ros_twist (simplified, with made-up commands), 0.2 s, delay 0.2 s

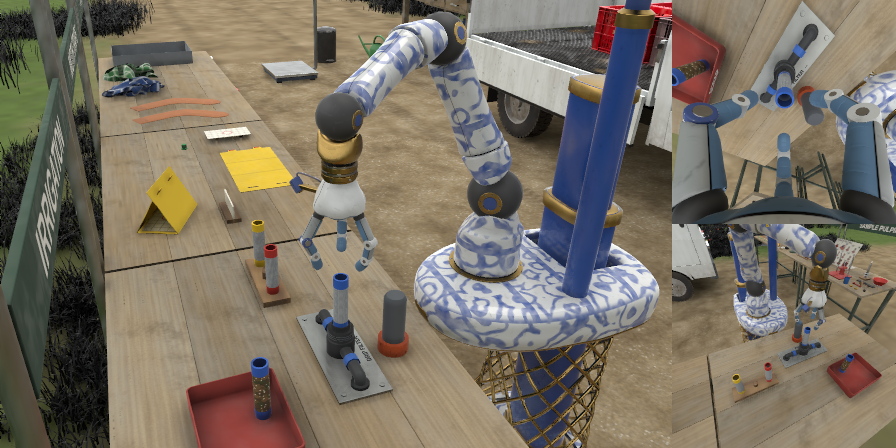R 439 128 213, -1 0 -100, -99 -14 0, 66, tips 0 -41 147, 36 20 147, -36 21 146. Base. Camera 713 982 743, -26 -85 -46, -95 30 0

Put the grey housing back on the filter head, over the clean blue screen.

twist: {linear: {x: 0.000, y: 0.000, z: 0.000}, angular: {x: 0.00, y: 0.00, z: 0.00}}
gripper: {position: 0.067}
thumb: {thumb_x: 0.000, thumb_y: 0.000, thumb_z: 0.000}
index: {index_x: 0.000, index_y: 0.000, index_z: 0.000}
middle: {middle_x: 0.000, middle_y: 0.000, middle_z: 0.000}
cmd_vel: {linear: {x: -0.099, y: -0.099}, angular: {z: 0.00}}
